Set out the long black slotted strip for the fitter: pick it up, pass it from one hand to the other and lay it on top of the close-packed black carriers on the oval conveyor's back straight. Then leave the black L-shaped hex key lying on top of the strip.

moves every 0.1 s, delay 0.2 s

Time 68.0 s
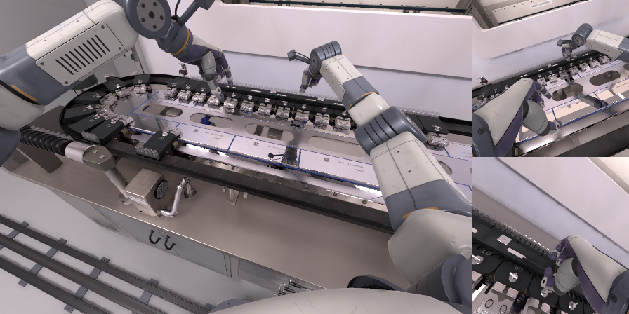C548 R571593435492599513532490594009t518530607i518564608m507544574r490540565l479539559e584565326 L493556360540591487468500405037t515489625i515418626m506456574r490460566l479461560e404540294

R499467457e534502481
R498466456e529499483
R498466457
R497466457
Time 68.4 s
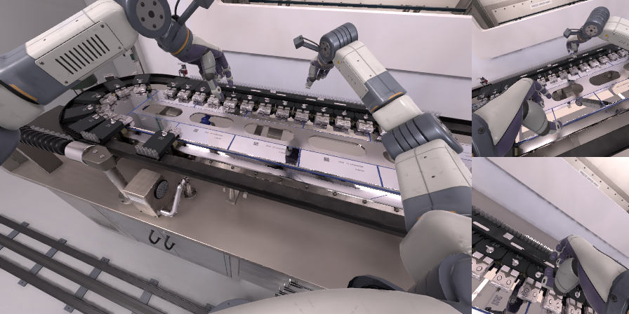C548 R570580420493599514532489594009t517530607i518564608m507544574r490540566l479539559e596565320 L493555360540591487468500405037t515489625i515418626m506456574r490460566l479461560e404539294

R498468458
R498470461
R499476469
R499483479
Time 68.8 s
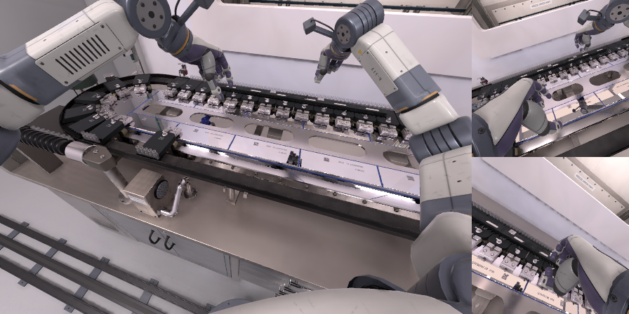C548 R570567403493599514532489594009t517530607i518564608m507544574r490540566l479539559e606562313 L493555360540591487468500405037t515489625i515418626m506456574r490460566l479461560e404540294

R499490489
R499496496
hold
R500500500
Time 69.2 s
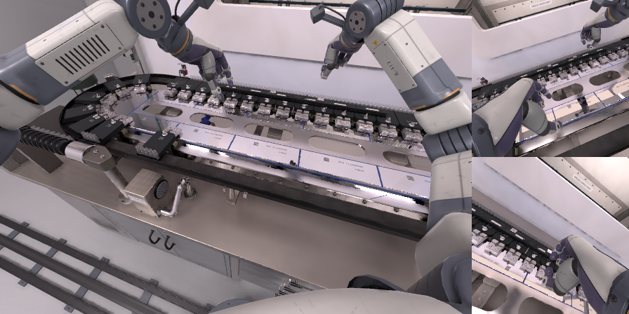C548 R569561395492599514532489594009t517530607i518564608m507544574r490540566l479539559e610560311 L493555360540591487468500405037t515489625i515418626m506456574r490460566l479461560e404540295

hold
hold
hold
hold
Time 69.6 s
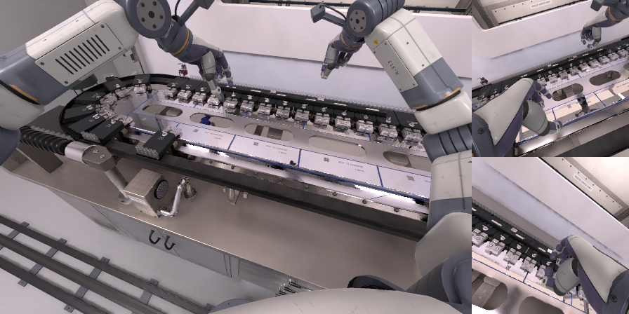C548 R569561395492599513532490594009t517530607i518564608m507544574r490540566l479539559e610560311 L493555360540591487469500405037t515489625i515418626m506456574r490460566l479461560e404540294

hold
hold
hold
hold
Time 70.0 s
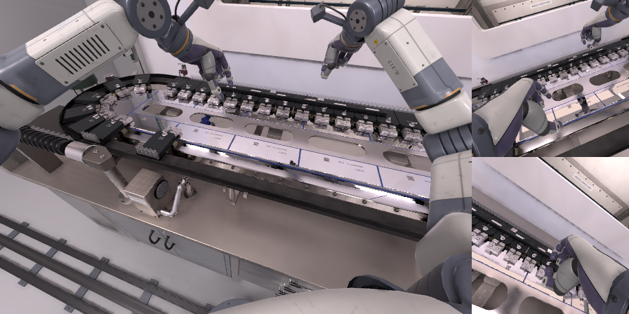C548 R569561395492599513532490594009t517530607i518564608m507544574r490540566l479539559e610560311 L493555360540591487469500405037t515489625i515418626m506456574r490460566l479461560e404540294

done
